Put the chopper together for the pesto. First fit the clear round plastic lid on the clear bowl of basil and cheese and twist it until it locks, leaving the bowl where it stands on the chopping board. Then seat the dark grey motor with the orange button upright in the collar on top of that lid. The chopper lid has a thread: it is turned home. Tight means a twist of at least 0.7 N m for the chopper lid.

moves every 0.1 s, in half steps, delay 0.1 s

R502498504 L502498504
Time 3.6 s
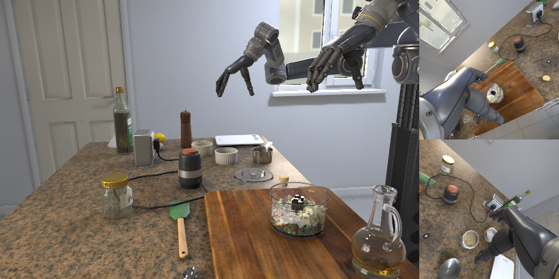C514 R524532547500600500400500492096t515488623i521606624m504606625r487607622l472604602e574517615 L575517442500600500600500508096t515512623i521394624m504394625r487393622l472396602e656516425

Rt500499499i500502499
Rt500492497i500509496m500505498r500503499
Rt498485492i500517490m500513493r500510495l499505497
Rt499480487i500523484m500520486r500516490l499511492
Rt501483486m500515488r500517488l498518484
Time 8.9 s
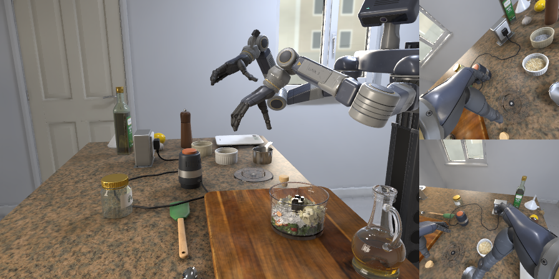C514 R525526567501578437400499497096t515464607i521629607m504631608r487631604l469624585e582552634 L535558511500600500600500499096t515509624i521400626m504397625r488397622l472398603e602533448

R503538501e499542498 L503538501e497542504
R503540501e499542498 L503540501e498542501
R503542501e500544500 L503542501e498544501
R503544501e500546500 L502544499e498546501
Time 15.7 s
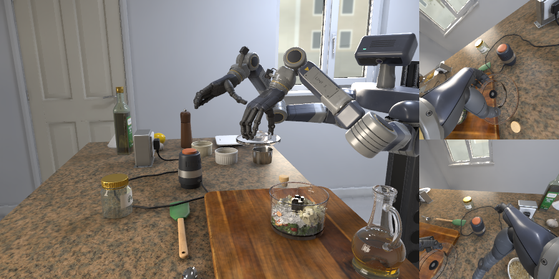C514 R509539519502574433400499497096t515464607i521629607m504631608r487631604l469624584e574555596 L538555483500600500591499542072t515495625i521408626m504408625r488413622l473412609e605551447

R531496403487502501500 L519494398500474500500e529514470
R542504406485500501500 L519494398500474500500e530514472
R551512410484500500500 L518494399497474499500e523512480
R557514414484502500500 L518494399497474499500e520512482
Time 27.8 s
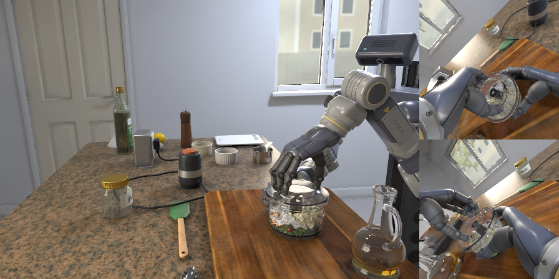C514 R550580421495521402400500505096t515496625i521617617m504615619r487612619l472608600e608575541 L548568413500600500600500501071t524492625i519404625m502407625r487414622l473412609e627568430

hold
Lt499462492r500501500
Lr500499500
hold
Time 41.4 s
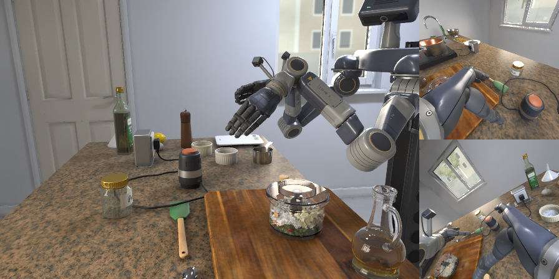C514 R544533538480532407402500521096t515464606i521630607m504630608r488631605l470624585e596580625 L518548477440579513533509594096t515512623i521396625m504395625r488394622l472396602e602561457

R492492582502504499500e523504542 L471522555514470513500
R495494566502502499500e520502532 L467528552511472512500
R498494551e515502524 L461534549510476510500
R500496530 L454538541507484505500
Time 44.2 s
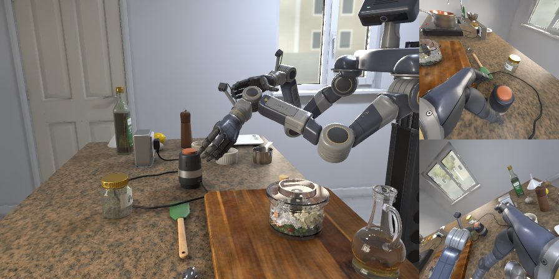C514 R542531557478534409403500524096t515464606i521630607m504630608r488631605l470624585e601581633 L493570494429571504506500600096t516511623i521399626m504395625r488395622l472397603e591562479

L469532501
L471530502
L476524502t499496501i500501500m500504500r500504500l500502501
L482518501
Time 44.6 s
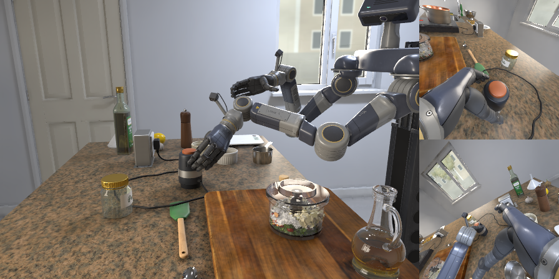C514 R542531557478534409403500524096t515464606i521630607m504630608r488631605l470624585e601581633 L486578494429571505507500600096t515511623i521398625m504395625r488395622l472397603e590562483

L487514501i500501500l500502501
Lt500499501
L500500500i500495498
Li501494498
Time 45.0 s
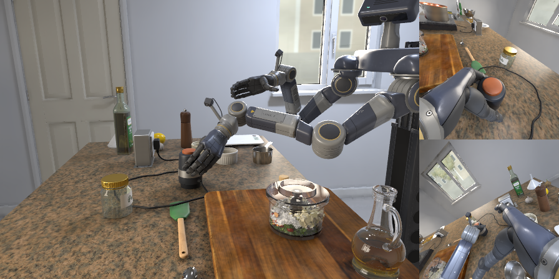C514 R542531557478534409403500524096t515464606i521630607m504630608r488631605l470624585e601581633 L483580495429571505507500600092t515508624i521403627m504399625r488399622l472399604e589561484

Lt500495500i501492498m500505500r500504500l500499500
Li501493498m500506500
Lr500504500l500501501
Lt500496499i500498499m500506500r500504500l500504502
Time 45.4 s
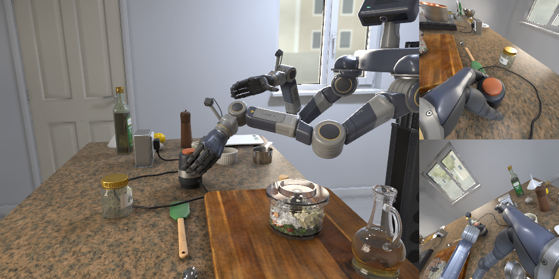C514 R542531557478534409403500524096t515464606i521630607m504630608r488631605l470624585e601581633 L483580495429571505507500600088t515503625i521397625m504404625r488402622l472399604e589561484

Lt500495500m500506500r500505500l500504502
Lt500495500
Lt500494500m500505500r500505500
Lt500494500m500505500r500505500l500502501
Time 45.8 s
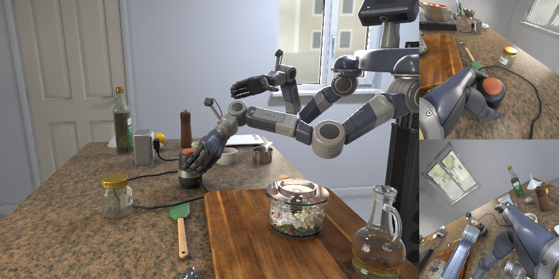C514 R542531557478534409403500524096t515464606i521630607m504630608r488631605l470624585e601581633 L483580495429571505507500600078t515498624i521400626m504410625r488407622l472403606e589561484

Lt500495500m500501500r500505500l500503501
Lt500499500r500505500
Lt501484500i500504501m500504500r500498500l500503501
Lt502469496i499512502m500509499
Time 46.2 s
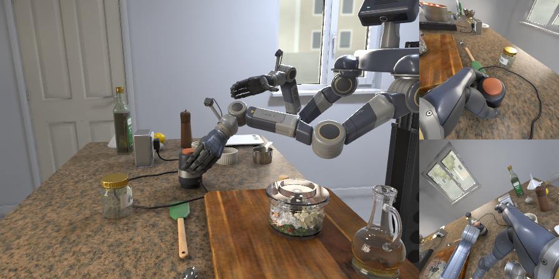C514 R542531557478534409403500524096t515464606i521630607m504630608r488631605l470624585e601581633 L483580495429571505507500600074t515495624i521400626m504410625r488413622l472406607e589561484

Lt503457491i499519503m500514499
Lm500515498
Lt502458490i500516502m500516498r500501500l500501501
hold
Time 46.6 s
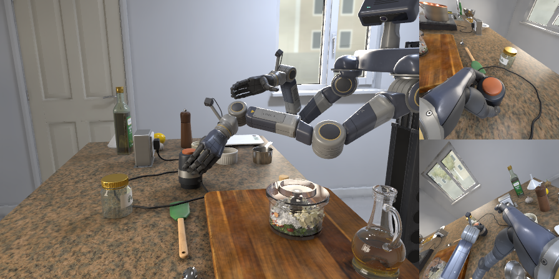C514 R542531557478534409403500524096t515464606i521630607m504630608r488631605l470624585e601581633 L483580494429571505507500600067t516491625i520406628m504411625r488409622l472407608e589561484

Li500514501
L503500501
hold
hold
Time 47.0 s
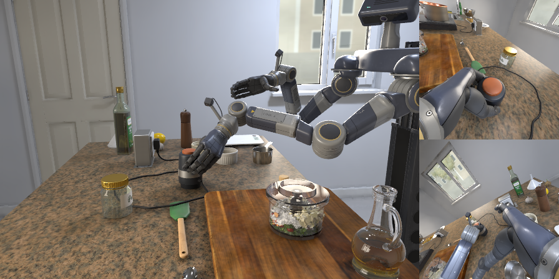C514 R542531557478534409403500524096t515464606i521630607m504630608r488631605l470624585e601581633 L483580494429570505507500600067t516491625i520406627m504412625r488410622l472408608e589561484

hold
hold
hold
hold
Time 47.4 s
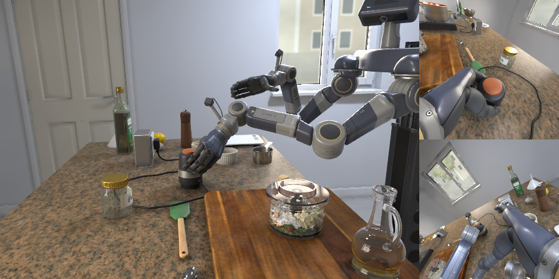C514 R542531557478534409403500524096t515464606i521630607m504630608r488631605l470624585e601581633 L483580494429570505507500600067t516491625i520406627m504412625r488410622l472408608e589561484

hold
Lt500458489i501514501
L503498501
L505484502
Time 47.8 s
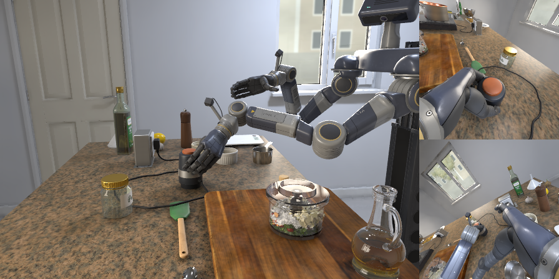C514 R542531557478534409403500524096t515464606i521630607m504630608r488631605l470624585e601581633 L483580494429570505507500600067t515491625i521406628m504412625r488410622l472408608e589561484

L510466501500502500500
L515440499499506503500e496482480
L521416497499508503500t508457490i500511501
L529398495498508501500
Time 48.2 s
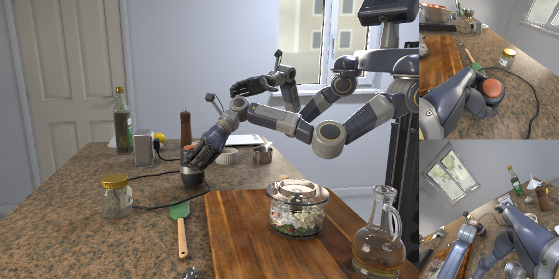C514 R541532557478534409403500524096t515464606i521630607m504630608r488631605l470624585e601581633 L485573495429570507510500600067t509492624i521408628m504411625r488410622l472408608e589559480

L532392492500508500500
L533394484500510500500t509457490i499511501
L537396475500510500500e500462466
L542404461500510500500e506466458
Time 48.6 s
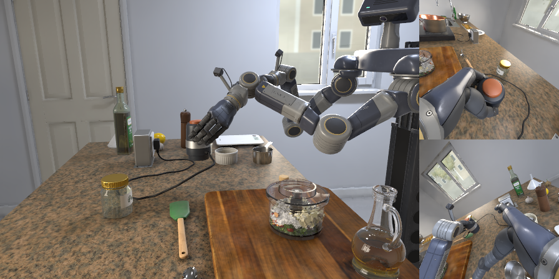C514 R542531557478534409403500524096t515464606i521630607m504630608r488631605l470624585e601581633 L491551492430570512517500599067t512492624i521408628m504412625r488410622l472408608e589552474

L545414445498510501500e514474451
L547436428498510501500e526488443
L549460414500510500500e535504440
L548478405500510500500e544516439
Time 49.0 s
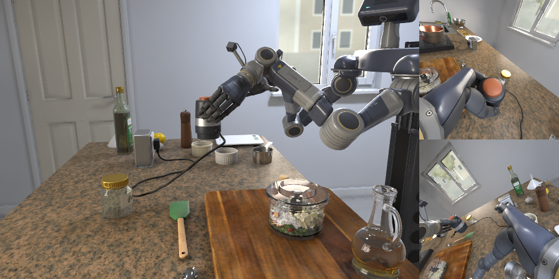C514 R542531557478534409403500524096t515464606i521630607m504630608r488631605l470624585e601581633 L501535479431570517524500597067t514492625i520408628m504412625r488410622l472408608e594550461

L549490402500510500500e550520441
L553494405500510500500e554522445
L559492408500510500500e555522451
L564490412500510500500e556520456
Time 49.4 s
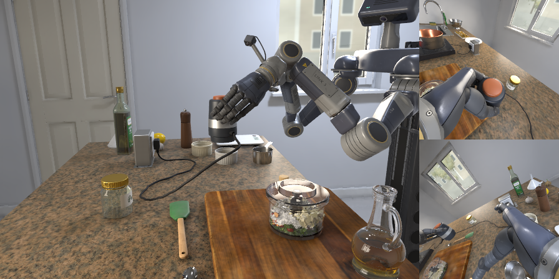C514 R542531556478534409403500524096t515464606i521630607m504630608r488631605l470624585e601581633 L511534457433570523532500595067t514492625i520408628m504412625r488410622l472408608e606555449

L567490415499510498500e556518460
L569488419497508499500e556514465
L572488419498508501500e558514468
L574490423500510500500e557512471
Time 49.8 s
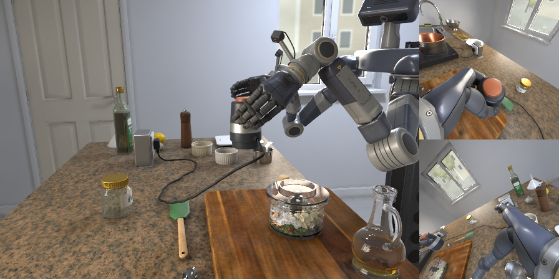C514 R542531556478534409403500524096t515464606i521630607m504630608r488631605l470624585e601581633 L525533438434571527538500592067t514492625i520408628m504412625r488410622l472408608e619559441

L577492424500510500500e555510475
L573502426499508498500e554516482
L569516430499508498500t507456489i500510501m500514498e552522490
L555530447e545530498
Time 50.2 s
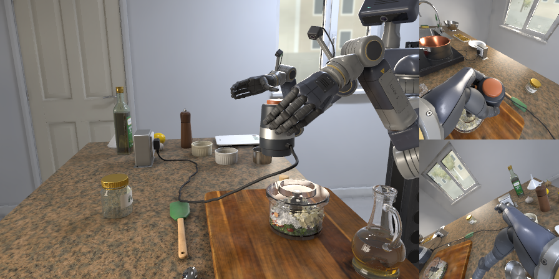C514 R542531556478534409403500524096t515464606i521630607m504630608r488631605l470624585e601581633 L541534421437571532545500589067t514492625i520408628m504412625r488410622l472408608e631563436

L539544467e534538509
L520542487e523536513
L508534498e514528513
L504518503
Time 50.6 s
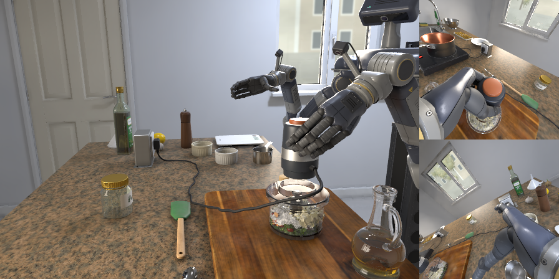C514 R542531556478534409403500524096t515464606i521630607m504630608r488631605l470624585e601581633 L547543414437571533546500589067t515492625i520408628m503412625r488410622l472408608e637570439

L504502503
hold
hold
hold
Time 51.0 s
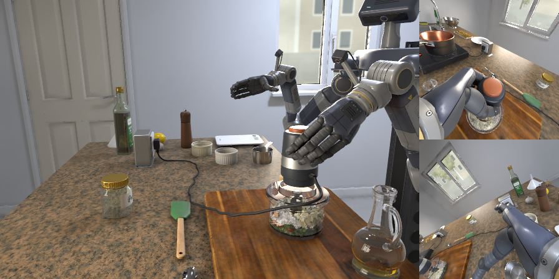C514 R542531556478534409403500524096t515464606i521630607m504630608r488631605l470624585e601581633 L547546414437571533546500589067t515492625i520408628m503412625r488410622l472408608e638571439

hold
L503492505
L504492507
hold
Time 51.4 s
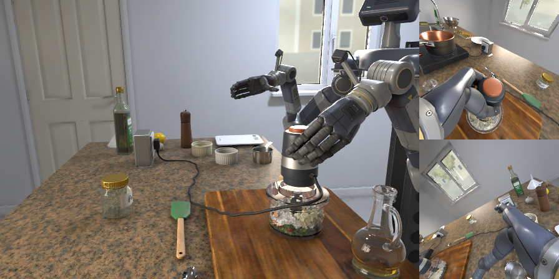C514 R542532556478534409403500524096t515464606i521630607m504630608r488631605l470624585e601581633 L547545414437571533546500589067t515492625i520407628m503412625r488410622l472408608e637571439

hold
hold
hold
hold
